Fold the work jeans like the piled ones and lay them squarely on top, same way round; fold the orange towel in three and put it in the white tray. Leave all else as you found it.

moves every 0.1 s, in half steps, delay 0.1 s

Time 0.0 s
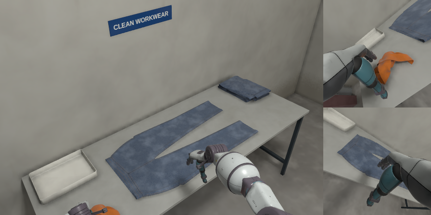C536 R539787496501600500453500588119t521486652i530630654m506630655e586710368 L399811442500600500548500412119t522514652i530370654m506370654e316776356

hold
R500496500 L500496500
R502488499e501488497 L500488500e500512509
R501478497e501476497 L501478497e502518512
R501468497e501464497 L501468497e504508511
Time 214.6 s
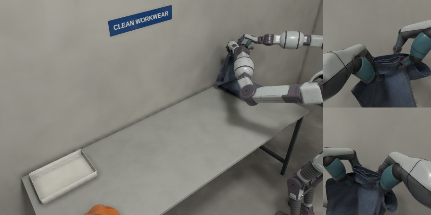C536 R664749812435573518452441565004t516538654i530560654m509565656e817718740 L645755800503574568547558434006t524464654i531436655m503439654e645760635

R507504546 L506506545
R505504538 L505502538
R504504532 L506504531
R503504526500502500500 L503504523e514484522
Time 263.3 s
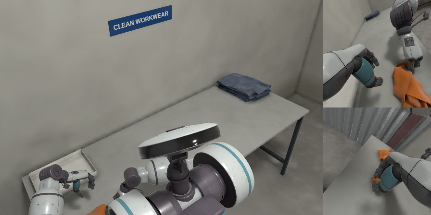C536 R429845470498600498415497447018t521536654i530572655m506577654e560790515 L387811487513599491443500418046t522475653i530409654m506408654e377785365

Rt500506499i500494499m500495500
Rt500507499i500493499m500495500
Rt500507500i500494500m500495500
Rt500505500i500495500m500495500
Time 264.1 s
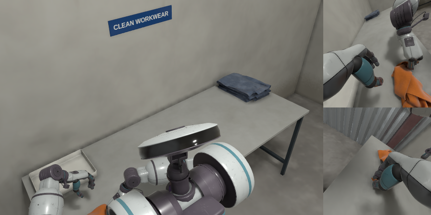C536 R428845470497600498415497447005t522541654i530562655m506570655e560790515 L387811487513599491443500418046t522475653i530409654m506408654e377785365

Rt503535486i498479490m501490495
hold
Ri498481491
Rt503533487
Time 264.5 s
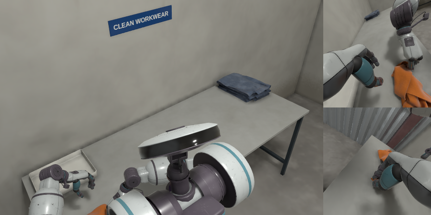C536 R428845470497600498415497447003t522543654i532562655m506569654e560790515 L387811487513599491443500418046t522475653i530409654m506408654e377785365

hold
hold
hold
hold
R500506500
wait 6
R500504500
hold
hold
R501500502
R503494501
R504482503498502501500
R504468503498504501500
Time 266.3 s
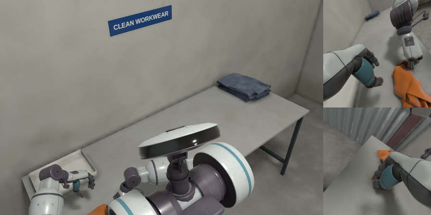C536 R429844470497600498415497447003t522543654i531562655m506569654e560790515 L387811487513599491443500418046t522475653i530409654m506408654e377785365

R506456506498506501500
R509450509498508501500
R510448510498510501500
R513446511498510501500
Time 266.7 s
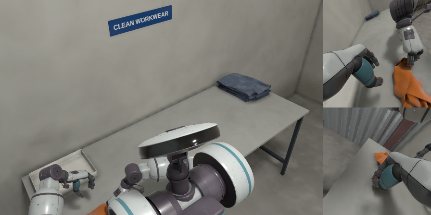C536 R430835471496600497413495452003t522543654i531562655m506569654e563787517 L387811487513599492443500418046t522475653i530409654m506408654e377785365

R514446513499512503500
R516450516497514504500
R518452517497516504500
R519452519497518504500
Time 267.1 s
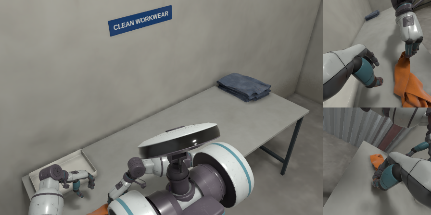C536 R433824474493600496409492460003t522543654i531562655m506569654e568785519 L387811487513599492443500418046t522475653i530409654m506408654e377785365

R522454520500518504500
R522456520498520505500
R526458522498522505500
R527460524499522507500
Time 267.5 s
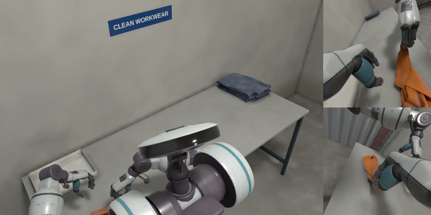C536 R437814479489599496404489474002t521543654i531562655m506569654e576783519 L387811487513599492443500418046t522475653i530409654m506408654e377785365

R529462528499524507500
R529466528499526507500
R530470527499526507500
R528474526501524506500
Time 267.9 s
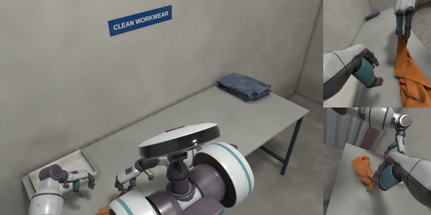C536 R442807484484599498402484489002t521543654i531562655m506570655e584782518 L387811487513599492443500418046t522475653i530409654m506408654e377785365

R523480522501520506500
R518486517500516504500
R513492511499512503500
R508496507501508502500
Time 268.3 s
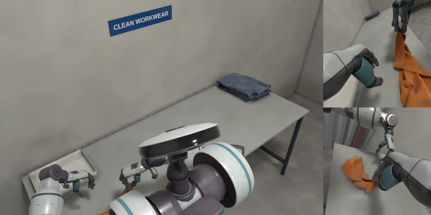C536 R447802488480598500402480503002t521543654i531562655m506570655e592781515 L387811487513599492443500418046t522475653i530409654m506408654e377785365

R504498503
hold
hold
hold
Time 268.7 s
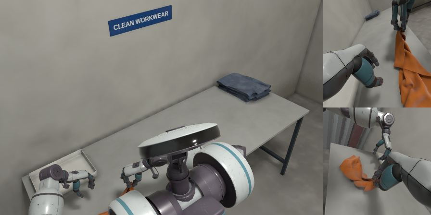C536 R448802489479598501402479507002t520543654i531562655m506570655e593782515 L387811487513599492443500418046t522475653i530409654m506408654e377785365

hold
hold
hold
R499496503500502500500
R500492504499502503500 L501498497503498501500
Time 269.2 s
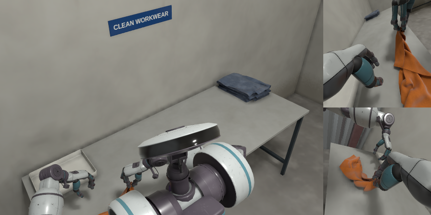C536 R448802489479598501402479507002t520543654i531562655m506570655e593782515 L387811487513599491443500418046t522475653i530409654m506408654e377785365

R501484506500502504500 L503496496504498500500
R502476508501504506500 L504494495506498499500
R500466513502506508500 L503490494508496498500
R500460516500508509500 L505490493510494497500
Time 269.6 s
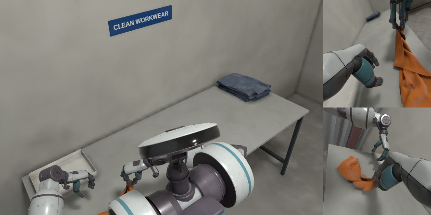C536 R448798491476597502403476509002t520543653i531562655m506570655e594781515 L387810487513599494444503417046t522475653i530409654m506408654e378785363

R502450520501508511500 L507488492511494496500
R502444524502508512500e514482508 L508486489511494496500
R502438529503510514500e512482509 L508484489514494497500
R502436529503512514500 L508484489514492497500
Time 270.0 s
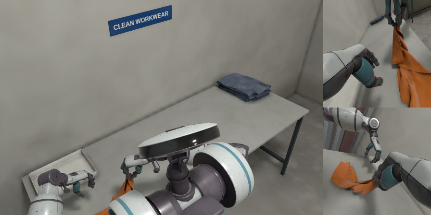C536 R448787496468595505406468514002t520543653i531562655m506570655e597777516 L389807485515599504449511415046t522475653i530409654m506408654e380787355

R503438526503512514500 L509486488514492497500
R502436529503510514500 L508484489516492496500
R502438529502510512500 L509486488516494496500
R503438530502510512500 L510486490514494497500
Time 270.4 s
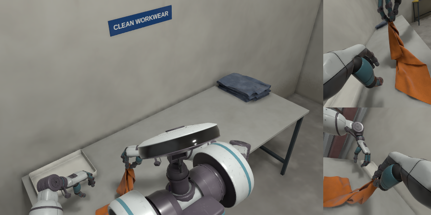C536 R448773502459591510411458521002t520543653i531562655m506570655e598775518 L391804483517597516454522414046t522475653i530409654m506408654e383789347

R503438530504512511500 L509484491514492497500
R504438532504512511500 L509484491516492496500
R504438532504512511500 L509486488516492496500
R504438532504510511500 L509486488514494497500
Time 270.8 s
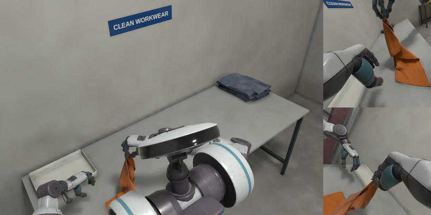C536 R449761508454588514416452526002t520543653i531562655m506571655e598774519 L392800482518595526458531415046t522475653i530409654m506408654e386791342

R504438532505510509500 L509486488514494497500
R505438534505512509500 L509484491516492496500
R505440534505512509500t505532488e493482513 L509486491515492494500
R505442534506510511500e495482512 L508486489514492497500e524508469
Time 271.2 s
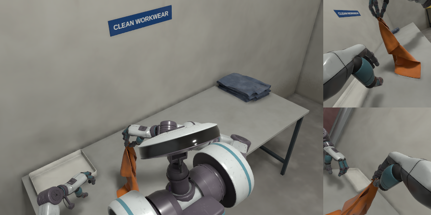C536 R450746516449583521423445532002t520544653i531562655m506571655e596770522 L395797480519590538465543417046t522475653i530409654m506408654e392794333

R505440534506510511500e493484513 L509486488514494497500
R507446533505510509500 L510488490514494497500
R505450529504510507500 L507486492512494498500
R504458528503510505500 L505488493510494497500
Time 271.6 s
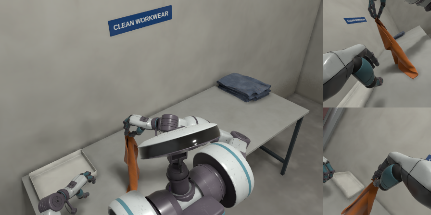C536 R450736522445579526428439534002t519544653i531562655m506571655e595767524 L396794478519586547469551420046t522475653i530409654m506408654e396796329

R503468521502508504500 L506494494508496498500
R502474517502506504500 L505494497508496498500
R501482511 L504496498
R501490506501502502500 L501498497
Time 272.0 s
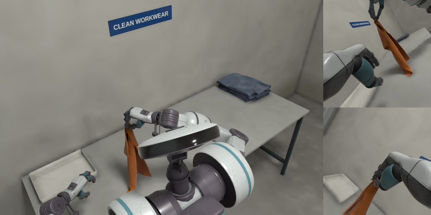C536 R451728527444577530432437538002t519544653i531562655m506571655e593765526 L397792477519583553473556422046t522475653i530409654m506408654e400798326

R501494502 L500498500502500499500
L500500500
hold
R500500500
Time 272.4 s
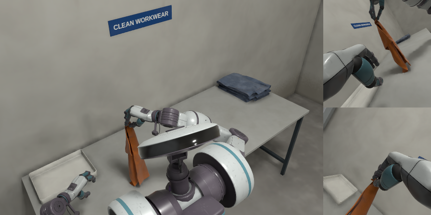C536 R451726528444577531433436538002t519544653i531562655m506571655e593765526 L398791477519582555473558423046t522475653i530409654m506408654e401798325

hold
hold
hold
hold
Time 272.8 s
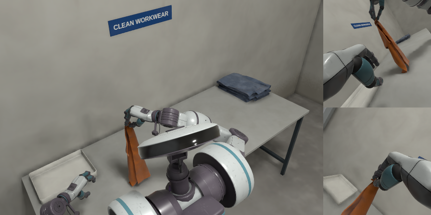C536 R451726528444577531433436538002t519544653i531562655m506571655e593765526 L398791477519582554473558423046t522475653i530409654m506408654e401798325

hold
hold
hold
hold
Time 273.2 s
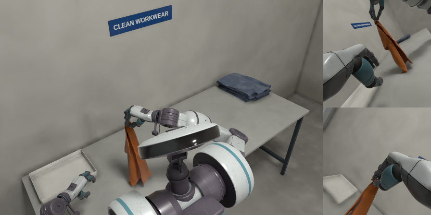C536 R451727528444577531433436538002t519544653i531562655m506571655e593765526 L398791477519582554473558423046t522475653i530409654m506408654e401798325

hold
hold
hold
hold
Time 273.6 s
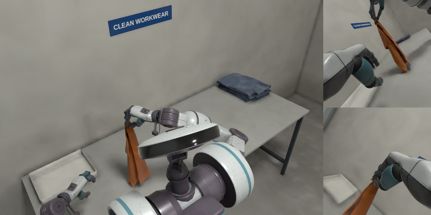C536 R451727528444577531433436538002t519544653i531562655m506571655e593765526 L398791477519582554473558423046t522475653i530409654m506408654e401798325

hold
hold
hold
hold
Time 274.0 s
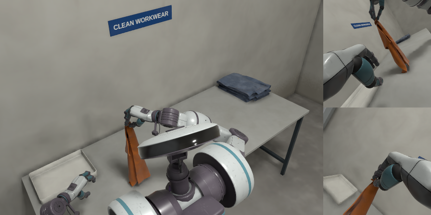C536 R451727528444577531433436538002t519544653i531562655m506571655e593765526 L398791477519582554473558423046t522475653i530409654m506408654e401798325

hold
hold
hold
hold
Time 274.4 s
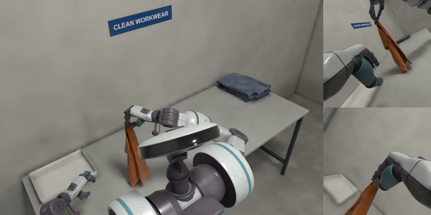C536 R451727528444577531433436538002t519544653i531562655m506571655e593765526 L398791477519582554473558423046t522475653i530409654m506408654e401798325

hold
hold
hold
hold
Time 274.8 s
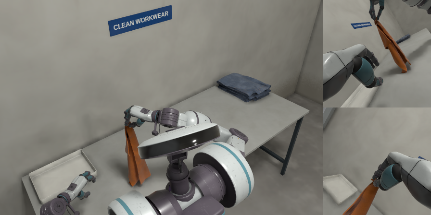C536 R451727528444577531433436538002t519544653i531562655m506571655e593765526 L398791477519582554473558423046t522475653i530409654m506408654e401798325

hold
hold
hold
hold
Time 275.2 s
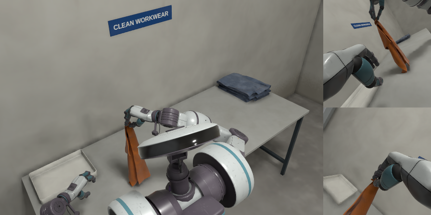C536 R451727528444577531433436538002t519544653i531562655m506571655e593765526 L398791477519582554473558423046t522475653i530409654m506408654e401798325

hold
hold
hold
hold
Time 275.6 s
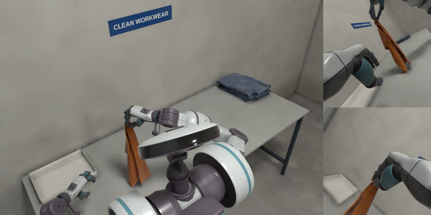C536 R451727528444577531433436538002t519544653i531562655m506571655e593765526 L398791477519582554473558423046t522475653i530409654m506408654e401798325

hold
hold
hold
hold
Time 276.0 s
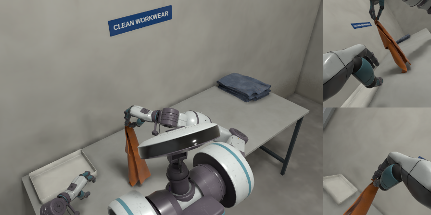C536 R451727528444577531433436538002t519544653i531562655m506571655e593765526 L398791477519582554473558423046t522475653i530409654m506408654e401798325

hold
hold
hold
hold
Le476474486
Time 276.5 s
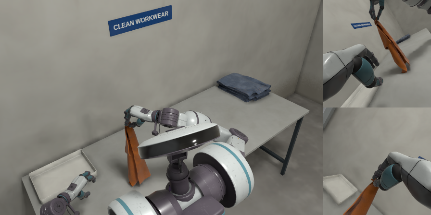C536 R451727528444577531433436538002t519544653i531562655m506571655e593765526 L398791477519582554473558423046t522475653i530409654m506408654e401798325

Le454448475
L500498500e445436471
Le450438475
Le452438478
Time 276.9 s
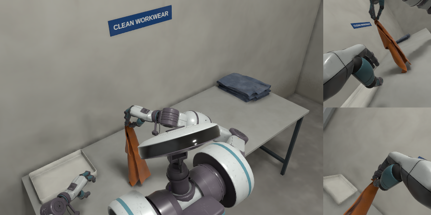C536 R451727528444577531433436538002t519544653i531562655m506571655e593765526 L398791477519582554473557423046t522475653i530409654m506408654e391787320

Le454436482
Le456436485
L500500500e459438488
Le462440493
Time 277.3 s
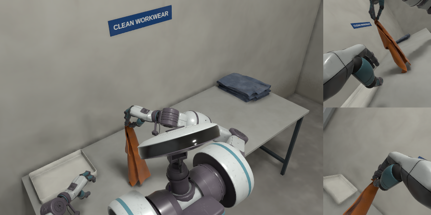C536 R451726528444577531433436538002t519544653i531562655m506571655e593765526 L398791477519582554473557423046t522475653i530409654m506408654e384776317

L501500502e464442497
Le467444498
Le470446498
L500498500e472450504
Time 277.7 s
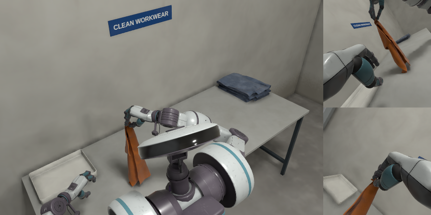C536 R451727528444577531433436538002t519544653i531562655m506571655e593765526 L398791477519582554473557423046t522475653i530409654m506408654e376764316

Le475454504
Le477456503
Le480458504
Le482462505
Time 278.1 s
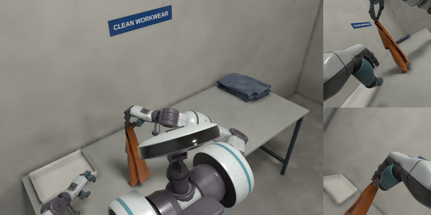C536 R451727528444577531433436538002t519544653i531562655m506571655e593765526 L398791477519582554473558423046t522475653i530409654m506408654e369752317

Le485466506
L503500501e486470508
Le486470508
Le487472509
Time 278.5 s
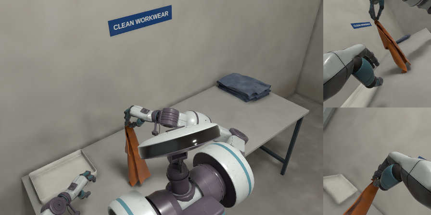C536 R451727528444577531433436538002t519544653i531562655m506571655e593765526 L398791477519582555473558423046t522475653i530409654m506408654e366745318

Le489474506
Le490476507
L500500500500502500500e490478507
L500500500e490480507
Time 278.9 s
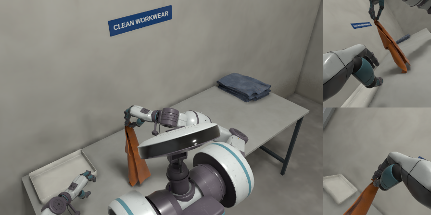C536 R451726528444577531433436538002t519544653i531562655m506571655e593765526 L398791477519582555473558423046t522475653i530409654m506408654e365741319

Le492480507
hold
Le494482506
hold
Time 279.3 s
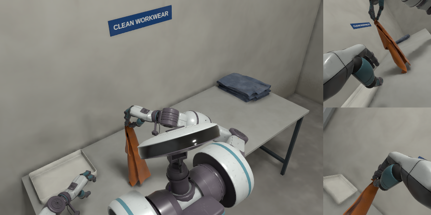C536 R451726528444577531433436538002t519544653i531562655m506571655e593765526 L398791477519582554473558423046t522475653i530409654m506408654e363736320

L501498502e492480507
Le492482507
hold
Lt500497500i500503500m500502500e496490502
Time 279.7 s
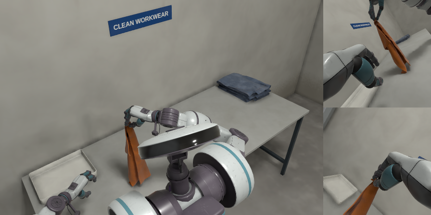C536 R451727528444577531433436538002t519544653i531562655m506571655e593765526 L398791477519582554473557423046t522475653i530409654m506408654e361733321

R500498500 L501498502501498497500t500495500i500504500m500504500
R501498502501502502500 L504496503500496496500i500504500
R500500504500504500500 L507498505499494494500t500497500i500503500m500504500
R499498507500506500500 L510492510502492492500t500495499i500503499m500501500
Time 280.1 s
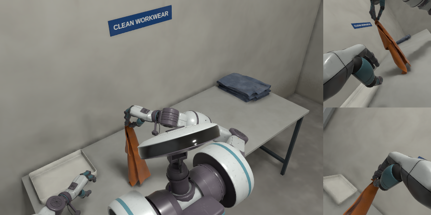C536 R451726529444577532434436538002t519544653i531562655m506571655e593765526 L398791478520581555476558422038t522471653i530413654m506412654e361731322

R500496509500508500500 L512492514502490487500t500501500i500501500
R500498509500510500500 L516490516500488484500t500499500i500501500
R501496511500512500500 L520484521501484481500t500491498i500506499m500504499
R501496515500512500500 L524484523502482478500t500500501i500500501m500502500
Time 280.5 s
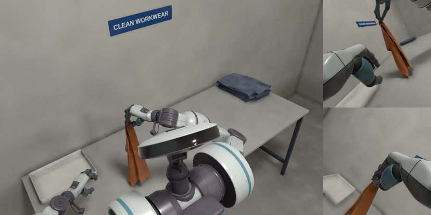C536 R451726530446577535436436542002t519544653i531562655m506571655e589766527 L401789481523579557488560421034t522469653i530415654m506413654e359730325

R501496515500514500500 L528484526503480476500t500495499i500503500m500502500
R500496516500516500500 L529482528503478476500t500505501i500497501m500499501
R498496517499516498500 L529482528504476473500
R499494519501516497500 L529482528504476473500
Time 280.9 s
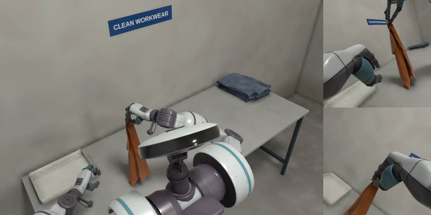C536 R452725534450577540441436549002t519544653i531562655m506571655e584767528 L407785487527573562511562422030t522466653i530417655m506415654e358731331

R500494516502516499500 L531482528504478473500
R501494515500516500500 L531480528502478474500
R502494517500516500500 L531480528502476474500
R501494518500518500500 L530482529504476473500
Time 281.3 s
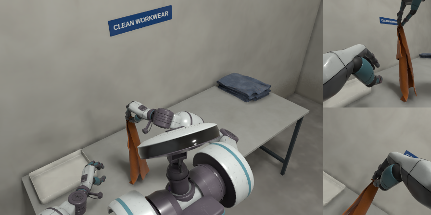C536 R452724537455577544445437555002t519544653i531562655m506571655e580767529 L412781492531567568532559426034t522469653i530415655m506415655e357734336

R499496519499518498500 L531482528504476473500
R498496517499516498500 L530482527504476473500
R501494518500516500500e475490509 L530480527502478474500
R501496518502516499500e477490508 L531482528502478474500
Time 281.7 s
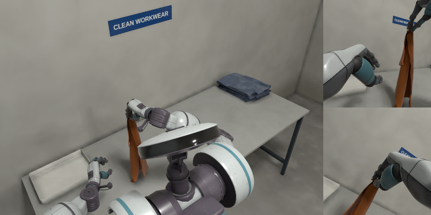C536 R452723541461578549452437561002t518544653i531562655m506571655e573767530 L419777498531560574556552435034t522469653i530415655m506415655e356741346

R501494518502516499500 L532480530504476475500
R501494518500516500500 L532482530504476473500
R500496516499516498500 L531484528502476474500
R500496516499518498500 L531482528502476474500
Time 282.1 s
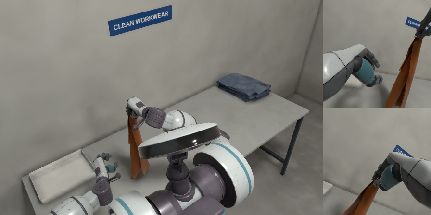C536 R453722545466578553459437566002t518544653i531562655m506571655e568766532 L425773504529552580575540447034t522469653i530415655m506415655e358750358

R499494519500518500500 L531482528504476473500
R500496516500514500500 L533482527504480477500e530562568
R501498511500510500500 L530484522503488485500e548590538
R500498504500506500500 L521490514502492492500e568618504
